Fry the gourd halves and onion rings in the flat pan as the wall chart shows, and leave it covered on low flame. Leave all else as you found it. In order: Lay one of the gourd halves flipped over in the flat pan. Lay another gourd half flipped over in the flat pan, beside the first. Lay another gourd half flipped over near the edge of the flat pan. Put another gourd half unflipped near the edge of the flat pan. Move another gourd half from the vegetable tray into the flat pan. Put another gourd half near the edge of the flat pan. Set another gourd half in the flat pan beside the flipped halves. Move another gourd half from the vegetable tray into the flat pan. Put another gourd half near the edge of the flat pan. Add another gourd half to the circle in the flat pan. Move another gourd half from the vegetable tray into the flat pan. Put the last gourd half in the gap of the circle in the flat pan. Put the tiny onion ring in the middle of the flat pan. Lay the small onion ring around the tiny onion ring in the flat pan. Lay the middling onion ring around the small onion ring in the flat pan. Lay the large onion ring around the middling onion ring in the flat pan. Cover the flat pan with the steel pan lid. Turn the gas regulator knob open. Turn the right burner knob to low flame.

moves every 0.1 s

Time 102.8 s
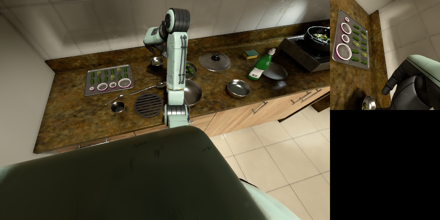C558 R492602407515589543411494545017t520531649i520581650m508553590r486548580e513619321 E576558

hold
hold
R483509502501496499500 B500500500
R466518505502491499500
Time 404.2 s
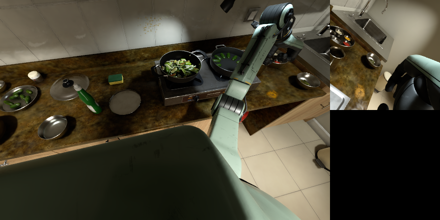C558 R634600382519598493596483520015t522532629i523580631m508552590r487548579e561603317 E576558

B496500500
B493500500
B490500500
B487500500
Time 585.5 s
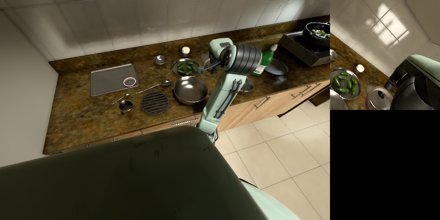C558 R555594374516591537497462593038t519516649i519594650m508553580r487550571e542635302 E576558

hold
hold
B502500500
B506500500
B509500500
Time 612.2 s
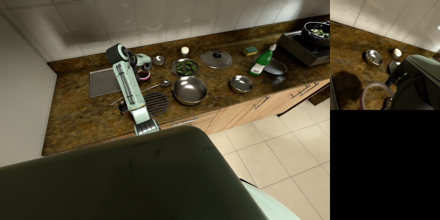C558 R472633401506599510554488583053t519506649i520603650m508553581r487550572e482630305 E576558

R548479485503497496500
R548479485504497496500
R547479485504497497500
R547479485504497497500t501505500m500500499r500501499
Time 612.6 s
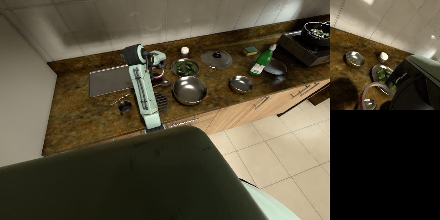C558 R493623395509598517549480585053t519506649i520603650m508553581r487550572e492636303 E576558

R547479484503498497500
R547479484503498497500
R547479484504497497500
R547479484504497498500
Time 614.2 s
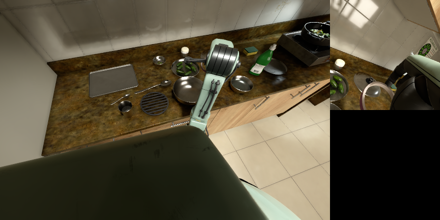C558 R555594374516591537535459584053t520506648i520603650m508553580r487551571e533637303 E576558

hold
B502500500
B505500500
B509500500
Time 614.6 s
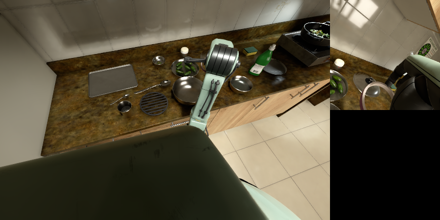C557 R555594374516591537535459584053t520506648i520603650m508553580r487551571e533637303 E576558

B512500501
B515500501
R501500500500499500500 B518500501
B521500501
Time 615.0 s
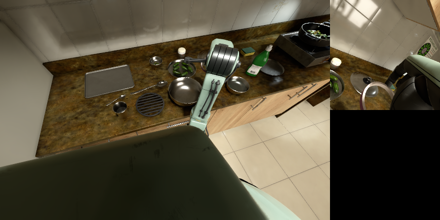C557 R555594374516591537534459585053t520506648i520603650m508553580r487551571e532637303 E576558

B524500502
B527500502
R500500500 B530500502
B533500502
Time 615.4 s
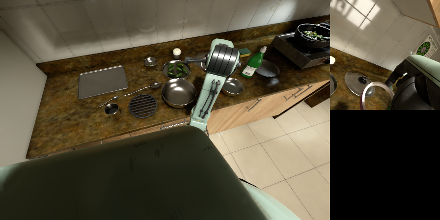C558 R555594374516591537534459585053t520506648i520603650m508553580r487551571e532637302 E576558

B535500503
B538500503
B541500503
B544500503
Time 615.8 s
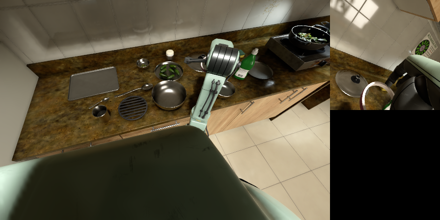C557 R555594374516591537534459585053t520506648i520603650m508553580r487551571e531637302 E576558

B546500503
B548500503
B551500503
B553500503
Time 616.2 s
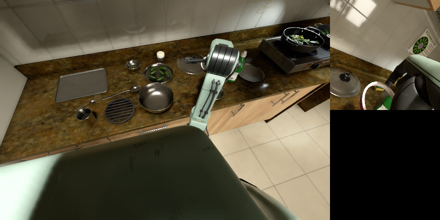C557 R555594374516591537534459585053t520506648i520603650m508553580r487551571e531637302 E576558

B555500503
B556500504
B558500504
B560500504
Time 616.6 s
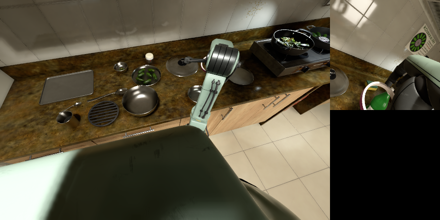C558 R555594374516591537534459585053t520506648i520603650m508553580r487551571e530637302 E576558

B561500504
B563500504
B564500504
B565501504
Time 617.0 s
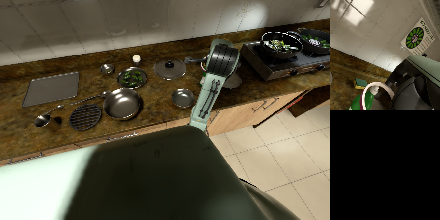C558 R555594374516591537534459585053t520506648i520603650m508553580r487551571e530637302 E576558

B565501504
B566500503
B567500502
B568500504
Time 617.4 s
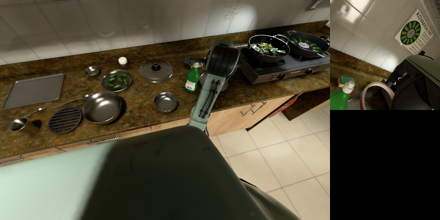C557 R555594374516591537534459585053t520506648i520603650m508553580r487551571e530637302 E576558

B568501505
B568501505
B568500503
B567500502
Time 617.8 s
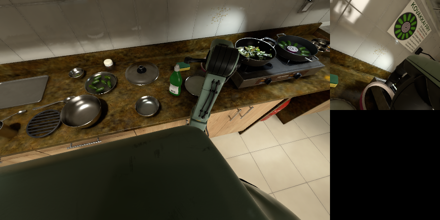C558 R555594374516591537534459585053t520506648i520603650m508553580r487551571e530637302 E576558

B567500504
B567500504
B567500504
B566500505
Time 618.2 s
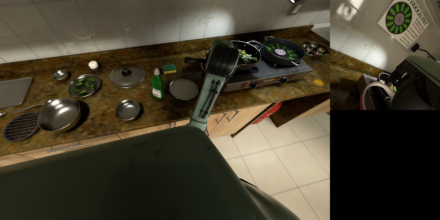C558 R555594374516591537534459585053t520506648i520603650m508553580r487551571e530637302 E576558

B565500504
B563500504
B562500504
B561501504
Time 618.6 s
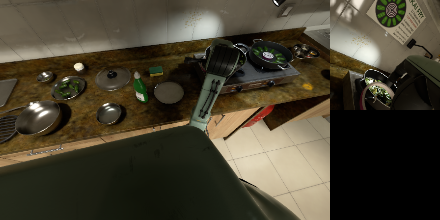C558 R555594374516591537534459585053t520506648i520603650m508553580r487551571e530637302 E576558

B560501504
B558500502
B556500501
B554500503
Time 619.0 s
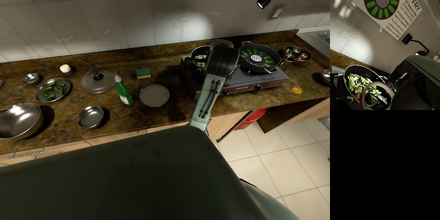C558 R555594374516591537534459585053t520506648i520603650m508553580r487551571e530637302 E576558

B553500504
B550500504
B548500504
B546500503
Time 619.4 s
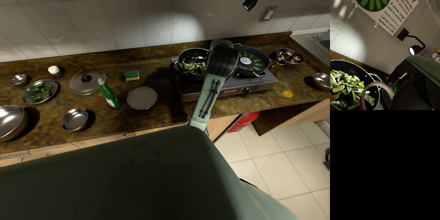C558 R555594374516591537534459585053t520506648i520603650m508553580r487551571e531637302 E576558

B543500502
B540500503
B538500503
B536500502
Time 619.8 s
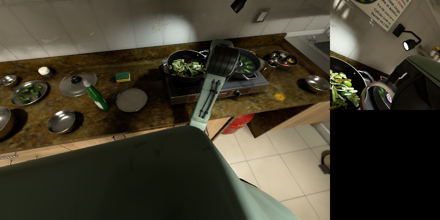C558 R555594374516591537534459585053t520506648i520603650m508553580r487551571e533637303 E576558

B533500502
B529500502
B526500502
B523500501
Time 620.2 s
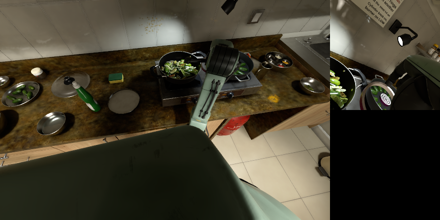C558 R555594374516591537534459585053t520506648i520603650m508553580r487551571e532637302 E576558

B521500501
B518500501
B514500501
B511500500
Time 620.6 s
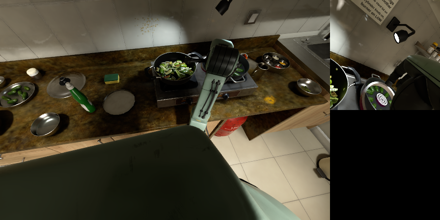C558 R555594374516591537534459585053t520506648i520603650m508553580r487551571e532637303 E576558

B508500500
B505500500
hold
hold
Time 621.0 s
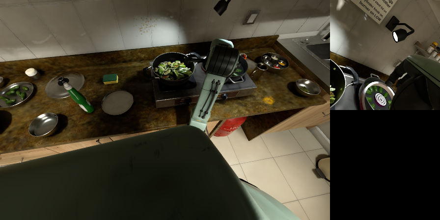C558 R555594374516591537534459585053t520506648i520603650m508553580r487551571e533637303 E576558

hold
hold
hold
R513505513496498501500
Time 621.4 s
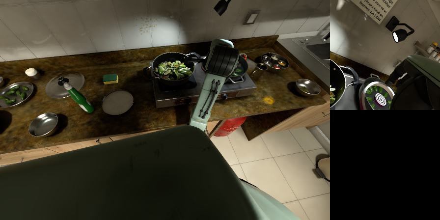C557 R555595375516592537534460585053t520506648i520603650m508553580r487550571e533637303 E576558

R526511527493496502500
R534515536491494502500
R537516539490493502500
R536515537491493502500
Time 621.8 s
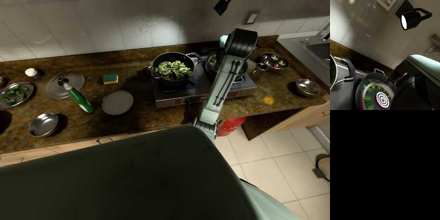C558 R570601390510597524527475593053t520506648i520603650m508553580r487550571e543629307 E576558

R533514534492494503500
R531513532492494503500
R529512530493495502500
R527512528494495501500
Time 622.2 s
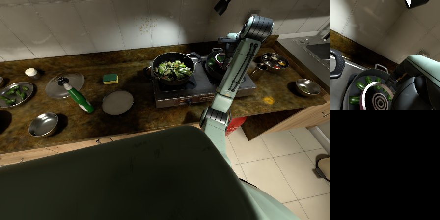C558 R583607403504599511519488597053t520506648i520603650m508553580r487550571e552618313 E576558

R525512527495495501500
R522511524495496502500
R520510521496496502500
R519510520496496501500
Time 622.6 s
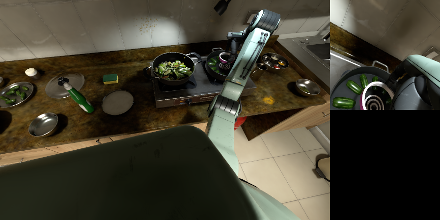C558 R592612413500600503512497599053t520506648i520603650m508553580r487550571e558605318 E576558

R517513517497497501500
R511520511499498500500
R505521505500499500500
R501513502
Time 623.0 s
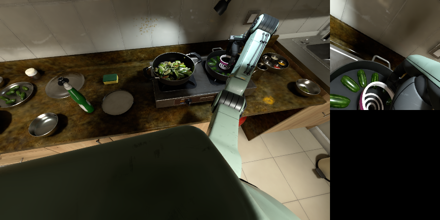C558 R596620417499600500509500600053t520506648i520603650m508553580r487550571e560599319 E576558

hold
hold
hold
hold
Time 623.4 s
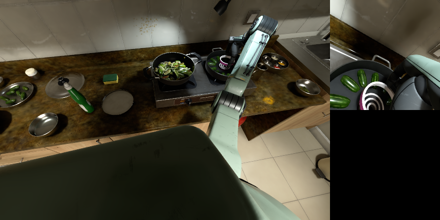C558 R596620418500600500510500600053t520506648i520603650m508553580r487550571e560600319 E576558

R500510499
R500519499
R500520499
R500515500
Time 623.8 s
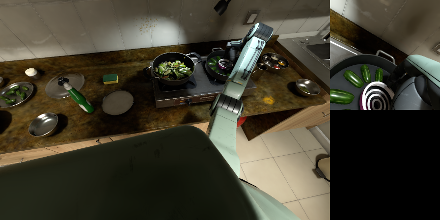C558 R596627417500600500510500600053t520506648i520603650m508553580r487550571e560603318 E576558

R500511500
R500508500
R500505500
hold
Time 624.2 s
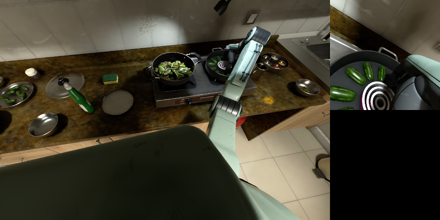C558 R596630417500600500510500600053t520506648i520603650m508553580r487550571e559605317 E576558

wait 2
Rt501502500i500498500
Rt500501500i500499500
Rt500499500i500501500
hold
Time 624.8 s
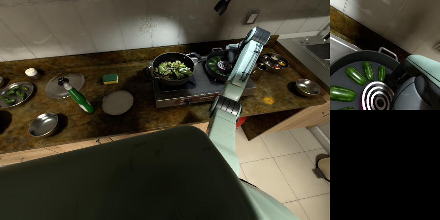C558 R596630417500600500510500600055t520505648i520605650m508553580r487550571e559605317 E576558

Rt500499500i500501500
Rt500499500i500501500
Rt500495500i500505500
Rt500496500i500504500
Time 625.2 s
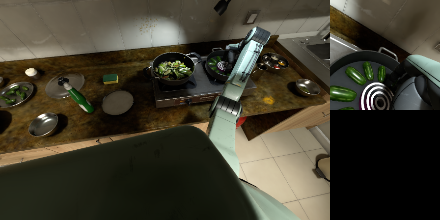C558 R596630417500600500510500600059t520502648i520608650m508553580r487550571e559605317 E576558

Rt500498500i500503500m500500502r500499502
Rt499501500m500500505r500499505
R500495500t499502500m500500507r500499506
R500488500m500500506r500499506
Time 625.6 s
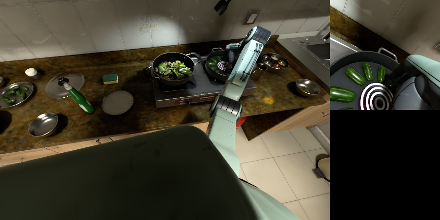C558 R596629417500600500510500600060t519502648i520609650m508552586r487549576e559605317 E576558

R500480499m500500504r500499504
R500472499
R500462500m500500501r500500501
R500451500m500500501
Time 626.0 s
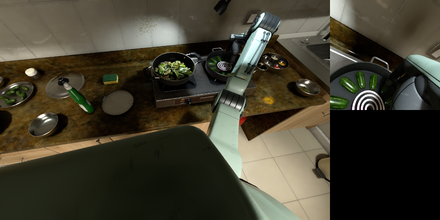C558 R596618417500600500510500600060t519502648i520609650m508552589r487548579e561599319 E576558

R500458500
R500479500
hold
R500501500
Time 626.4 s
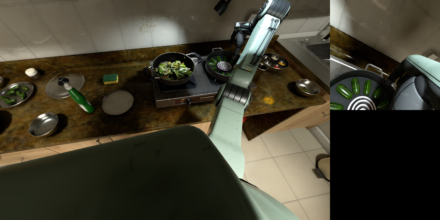C558 R596606417500600500510500600060t519502648i520610650m508552589r487549579e562592322 E576558

hold
hold
Rm500500501
Rt500497501i503505501m499501514
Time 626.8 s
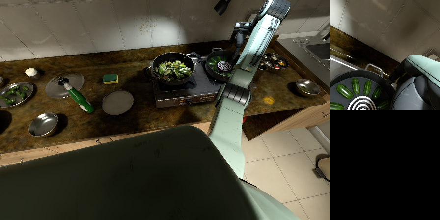C557 R596606417500600500510500600060t519502648i520610650m508552590r487549579e562592322 E576558

Rt500491501i507511501m498516540
Rt500487499i507512500m499551555
Rt500489498i508509499m501567543
Rm502549518
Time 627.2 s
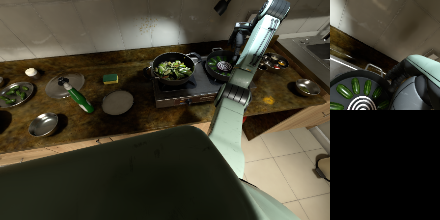C558 R596606417500600500510500600108t519489648i529623650m507608650r487549579e562592322 E576558

Rm502528502
hold
Rm500507500
hold
hold
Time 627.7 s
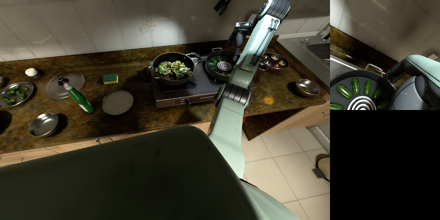C558 R596606417500600500510500600115t519487647i531623650m508626650r487549579e562592322 E576558

hold
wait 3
R490498493502500499500t500507501i500498500m500497500
R481497486504501499500t500511501i500494500m500494500
R476497482505502499500t500513501i500492500m500491500
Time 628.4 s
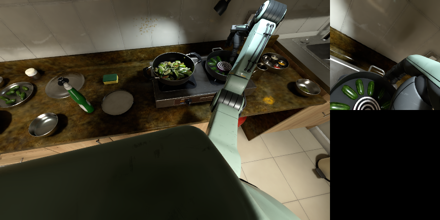C558 R592606415501600504510496599108t519494649i530619651m508623650r487549579e559599320 E576558

R473496480506502499500t500511500i500493499m500490500
R470496479507502499500t500510500i500493499m500489500
R468495478507502499500t500510500i500491500m500489500
R463493479507501498500t500511500i500490500m500489500
